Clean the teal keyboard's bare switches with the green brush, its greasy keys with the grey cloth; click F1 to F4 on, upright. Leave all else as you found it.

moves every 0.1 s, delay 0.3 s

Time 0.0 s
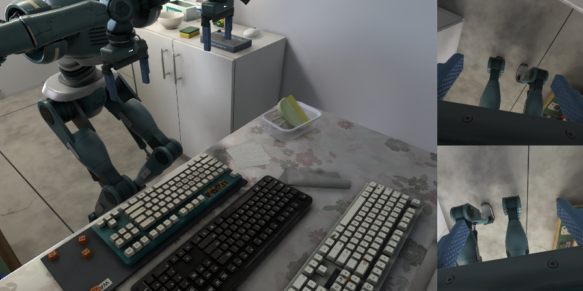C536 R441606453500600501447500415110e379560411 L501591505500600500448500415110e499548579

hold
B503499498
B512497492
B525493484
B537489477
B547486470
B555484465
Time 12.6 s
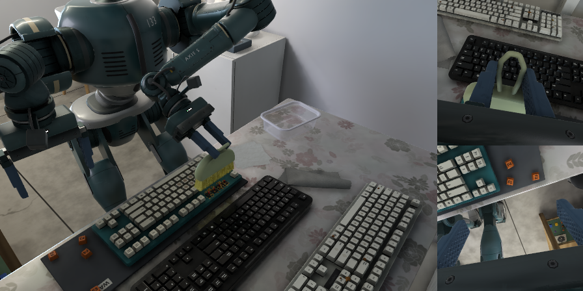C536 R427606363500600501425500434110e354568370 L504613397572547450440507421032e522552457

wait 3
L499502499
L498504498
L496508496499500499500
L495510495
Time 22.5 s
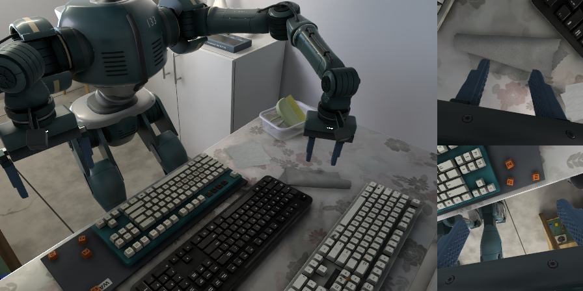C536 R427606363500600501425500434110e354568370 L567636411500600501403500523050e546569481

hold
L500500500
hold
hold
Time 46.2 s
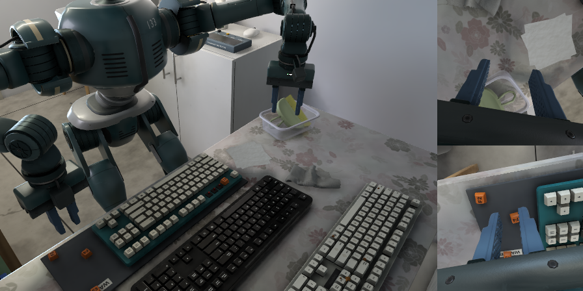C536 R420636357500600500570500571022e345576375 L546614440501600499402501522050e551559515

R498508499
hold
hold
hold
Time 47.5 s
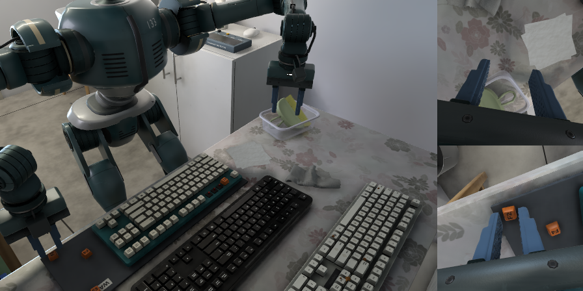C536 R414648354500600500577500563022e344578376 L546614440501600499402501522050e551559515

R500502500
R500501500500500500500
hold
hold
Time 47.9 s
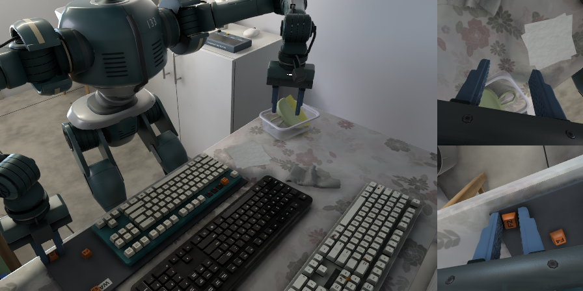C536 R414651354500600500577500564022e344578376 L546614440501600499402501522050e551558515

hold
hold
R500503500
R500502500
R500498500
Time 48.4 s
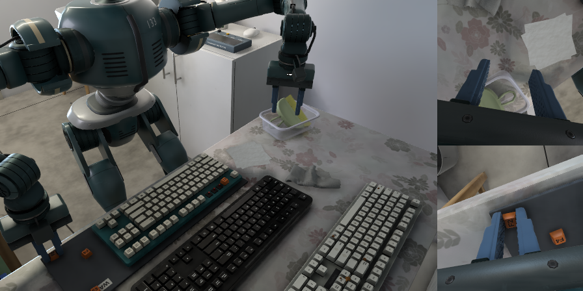C536 R414650354500600500577500564015e344578376 L546614440501600499402501522050e551558515

R500492500
R501482500
R503474502500498500500
R510472506500494500500
R520475512500488501500
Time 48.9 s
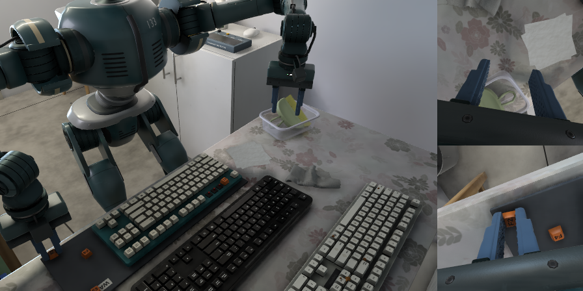C536 R414647354500600500577500564015e344578376 L546614440501600499402501522050e551559515

R535483519500480501500
R547491525500474500500e538491478
R554497529500470500500
R557499531500468500500
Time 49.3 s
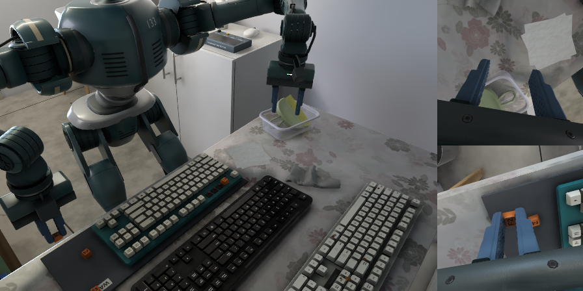C536 R422637358500600500565500576015e349576372 L546614440501600499402501522050e551558515

R557501531501467500500
R557501530501468499500
R556500530500469499500e562494492
R556500531500469500500
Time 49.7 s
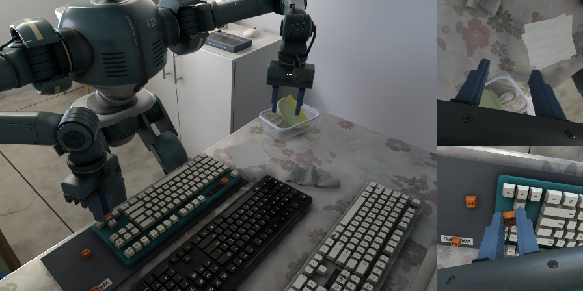C536 R446636371499600500525500597015e372573363 L546614440501600499402501522050e551558515

R557500531500468500500
R558500531500467499500
R558501531500467499500
R557501531500468499500
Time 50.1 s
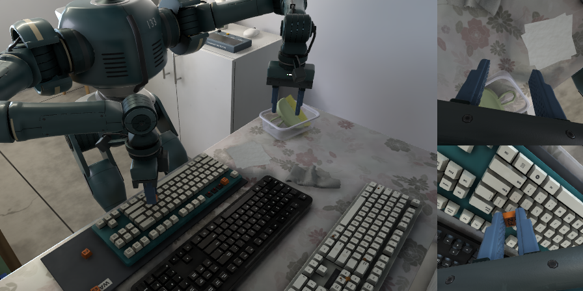C536 R469636384499600500479499598015e399572362 L546614440501600499402501522050e551559515

R550504527500472499500
R540507522500477499500
R527511514500484499500
R516513508500491500500
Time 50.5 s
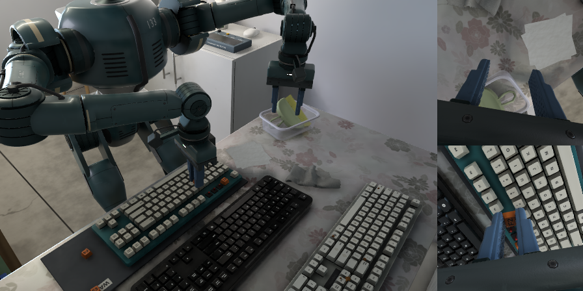C536 R490637396499600500442499581015e418573367 L546614440501600499402501522050e551559515

R507512503500496500500
R502508501
R500504499
hold
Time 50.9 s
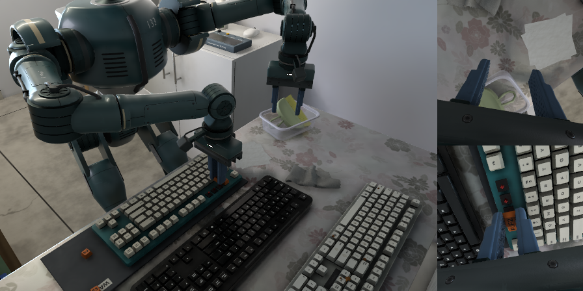C536 R500641401499600500427499568015e431576373 L546614440501600499402501522050e551559515

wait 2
R500501500
R500502500
R500504500500501501500
R501506500
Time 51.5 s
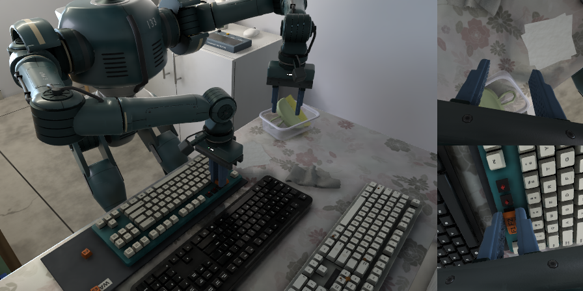C536 R500643401500600500426500567015e432577373 L546614440501600499402501522050e551559515

R501507500
R500508500
R500509500
R500511500
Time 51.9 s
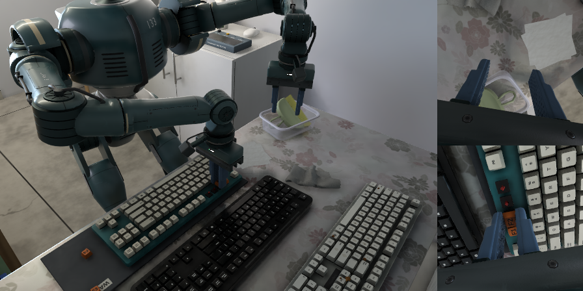C536 R501645401499600500427499568015e432578374 L546614440501600499402501522050e551559515

R500512500
hold
R500509500
R500505500
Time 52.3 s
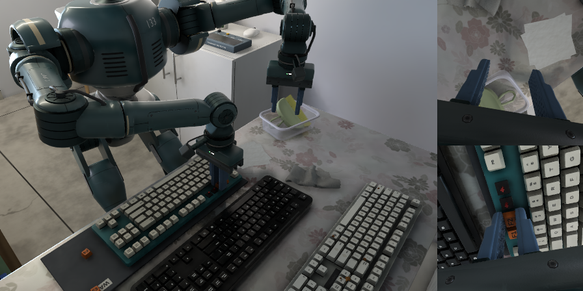C536 R501646401499600500427499568015e432579374 L546613440501600499402501522050e551558515

R500502500
R500499500
hold
hold
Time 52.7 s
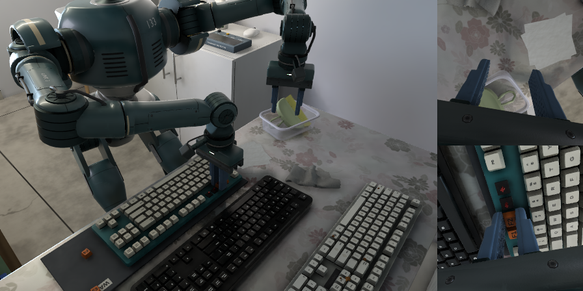C536 R501646401499600500427499568015e432579374 L546614440501600499402501522050e551559515

hold
hold
R500499500500500500510
R500499500500500500507
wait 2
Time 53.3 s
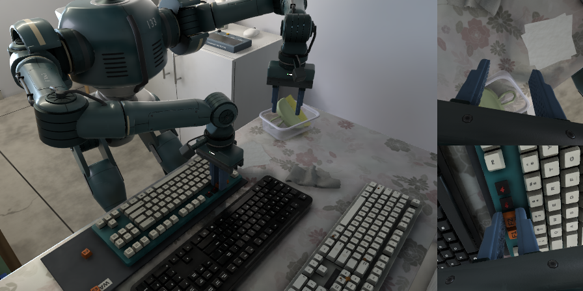C536 R501646401499600500427499568016e432579374 L546614440501600499402501522050e551559515

R500498500
R500494500
R498488498500502500500
R496482496500506500500
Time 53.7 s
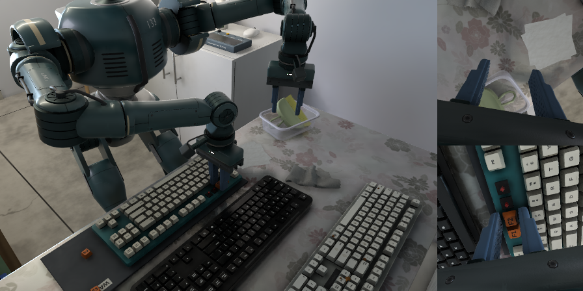C536 R501646401499600500427499568022e432579374 L546614440501600499402501522050e551559515

R491480490500514500500
R485482483500524500500e481485490
R478488475500535500500e475490487
R474494469500543500500e467493485
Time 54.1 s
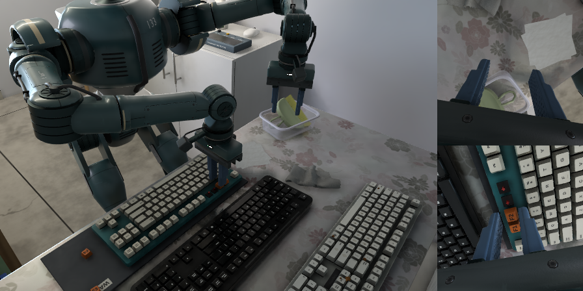C536 R499639399499600500434499575022e430575372 L546614440501600499402501522050e551559515

R470499466501548500500
R469500464501551500500
R469500463500552500500
R469500464500551500500
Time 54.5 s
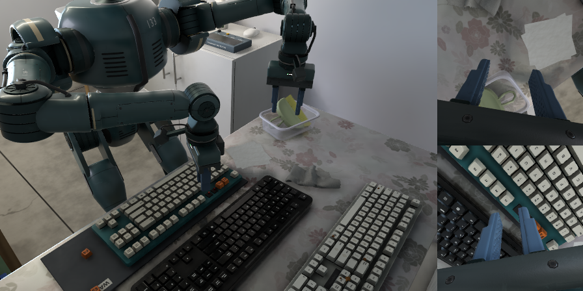C536 R490635389499600501477499597022e421572368 L546614440501600499402501522050e551558515

R469500464500550500500
R470500465500549500500
R470500465500549500500
R470500465500550501500
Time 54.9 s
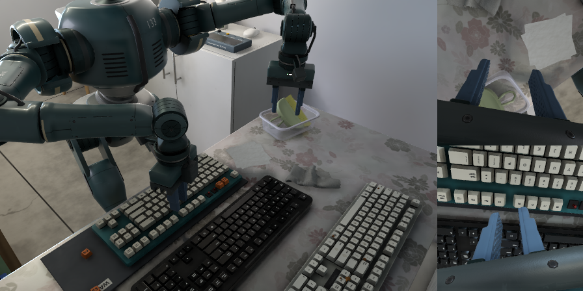C536 R477635374501600501549498587022e405572363 L546614440501600499402501522050e551559515

R469500464500551501500e473497500
R469500463500551500500
R469499463500551500500
R469500464500551500500
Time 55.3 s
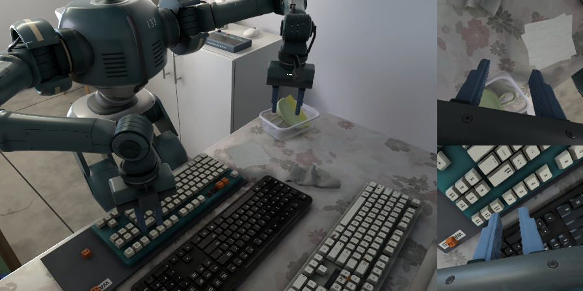C536 R463635357500600501597499525022e388572361 L546614440501600499402501522050e551558515

R471502466500548501500
R474505469500543501500
R479508475500534500500
R485512483500524500500
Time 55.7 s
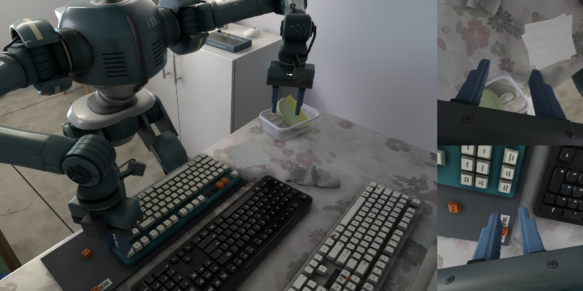C536 R450635342501600500589499454022e378572362 L546614440501600499402501522050e551558515

R491513491500514500500
R497511496500506500500
R500506499
hold
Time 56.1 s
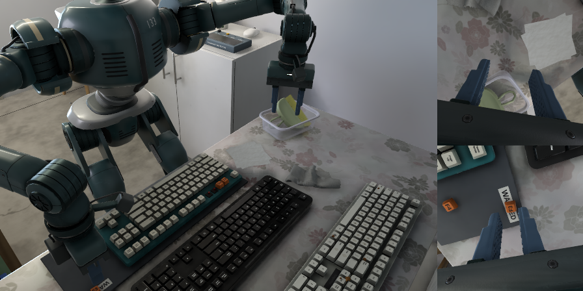C536 R443640334500600500565500424022e375574363 L546614440501600499402501522050e551558515

hold
hold
R500504500
R500508500
R499514501500499501500e502500500
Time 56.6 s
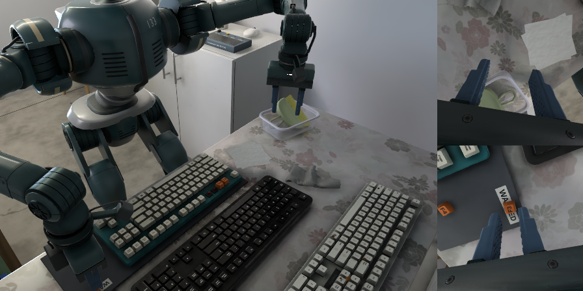C536 R443641334501600500564500423022e375575363 L546614440501600499402501522050e551558515

R499517501
R500517500
R500515500
R500510500
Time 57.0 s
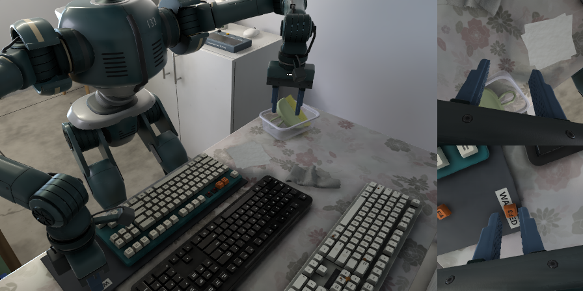C536 R443646334500600500565500424022e375575362 L546614440501600499402501522050e551558515

R500506500500499500478
hold
hold
hold
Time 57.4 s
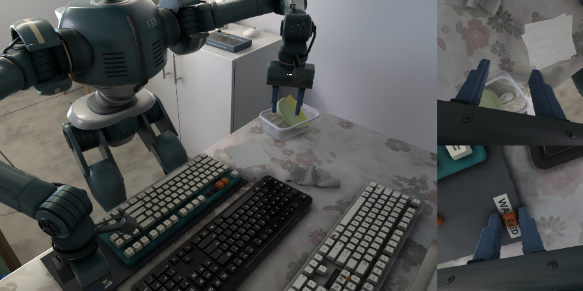C536 R443651334500600500565500424022e376577362 L546614440501600499402501522050e551558515

hold
R500498500
R500492500
R501480501500499500500
R502472503500497500500
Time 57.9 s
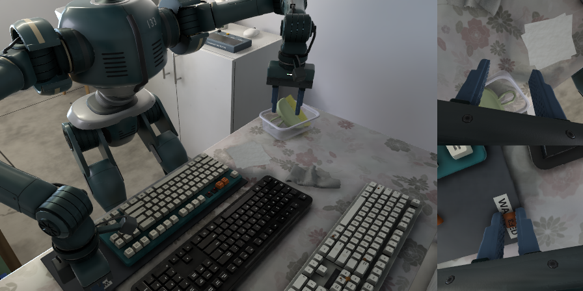C536 R443651334500600500566500425015e376577362 L546614440501600499402501522050e551558515

R507470508500488500500
R513475515500478500500
R521484525500465501500
R527493532500454501500
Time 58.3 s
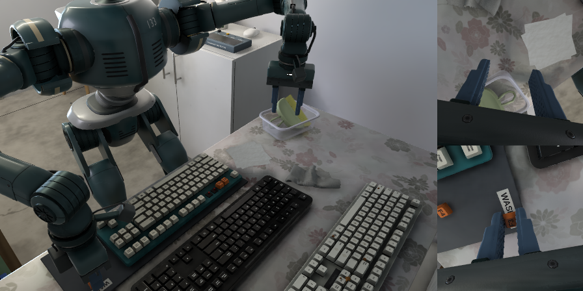C536 R444641335500600500571500430015e375574362 L546614440501600499402501522050e551558515

R530498535500448500500e522497497
R530500535500447500500e523495498
R530501535500448500500
R530501536500448500500
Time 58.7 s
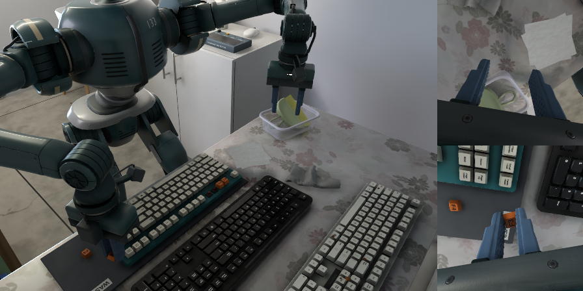C536 R454636347499600500599501483015e382572362 L546614440501600499402501522050e551558515

R530500536500447500500
R531500536500447500500
R531501535500447500500
R531501535500447500500
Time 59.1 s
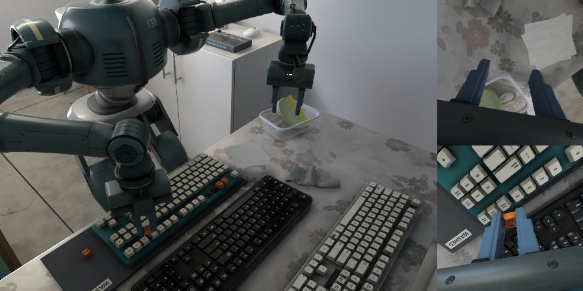C536 R467637362500600499583501556015e393572361 L546614440501600499402501522050e551559515

R530501535500447500500
R530500536500447501500e535499508
R531500536500446501500e538498511
R531501536501446500500e538500513
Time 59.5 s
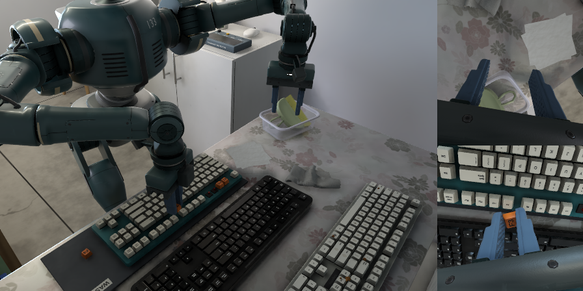C536 R480637377500600499521501598015e407573363 L546614440501600499402501522050e551559515

R528504532501452500500
R523507527500460500500
R516511518500472500500
R509513511500484499500
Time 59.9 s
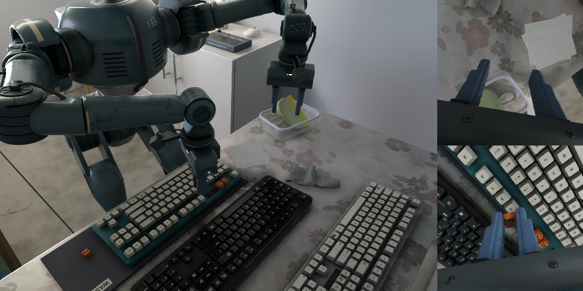C536 R491637391499600500455500589015e419572367 L546614440501600499402501522050e551558515

R504511504500493499500
R501508502
R500505500
hold
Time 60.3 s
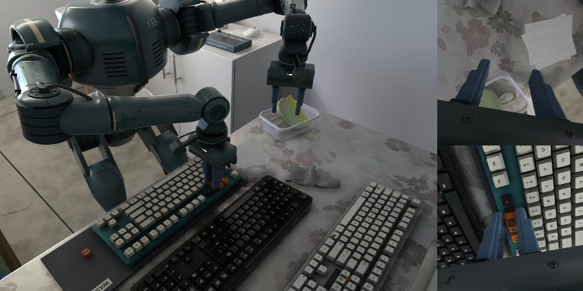C536 R497642397500600500427500568015e427575371 L546614440501600499402501522050e551558515

hold
hold
R501499500502500502500
R501500499504500504500
R501502499504500504500
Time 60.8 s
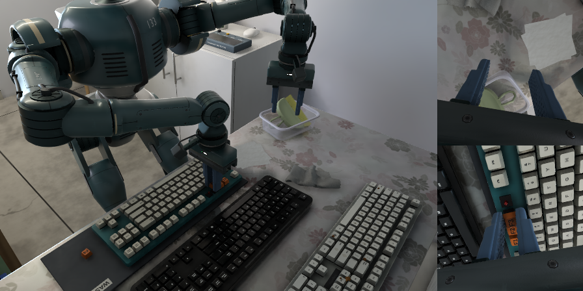C536 R497643398500600500426500568015e428576371 L546614440501600499402501522050e551558515

R501504499503500503500
R501506500502500502500
R500507501
R500509500
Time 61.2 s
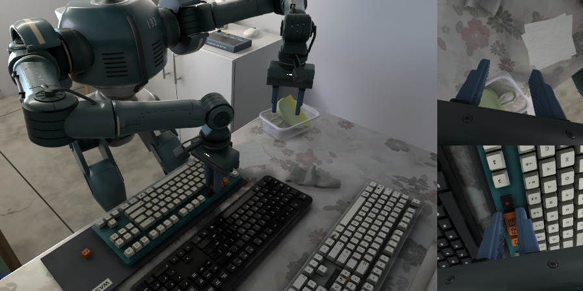C536 R497644397495600504426494567015e430577372 L546614440501600499402501522050e551558515

R500510500
R500510500
R500511500
R500508500
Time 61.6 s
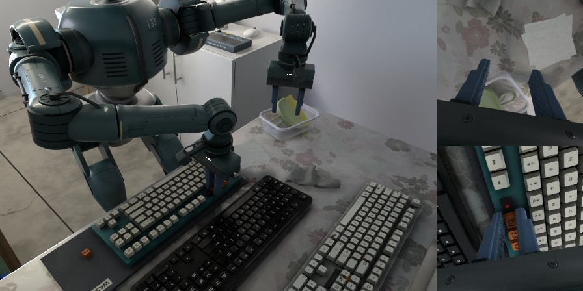C536 R497646397494600505427492567015e430579372 L546614440501600499402501522050e551558515

R500505500
R500502500
R500499500
R500498500
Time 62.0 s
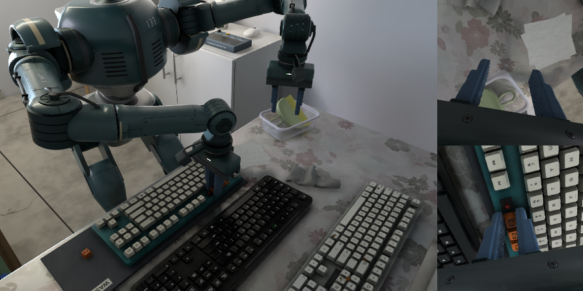C536 R497646397494600505427492567015e430579372 L546614440501600499402501522050e551559515

hold
hold
R500498500500500500510
R500498500500500500506
hold
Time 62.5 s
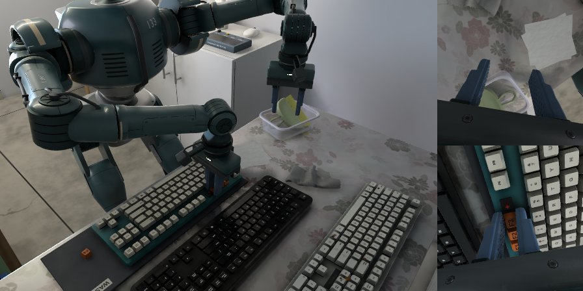C536 R497646397494600505427492567016e430579372 L546614440501600499402501522050e551559515

hold
hold
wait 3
R500498500
R500494500
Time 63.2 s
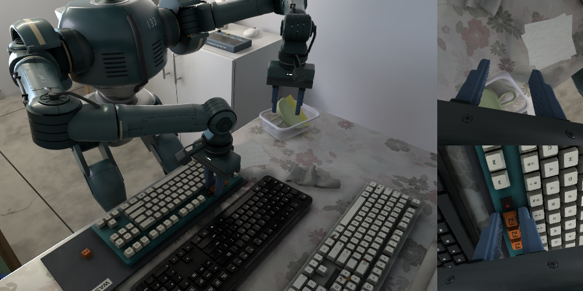C536 R497646397494600505427492567022e430578372 L546614440501600499402501522050e551558515

R498488498
R493482496
R484480490
R474482483500499499500
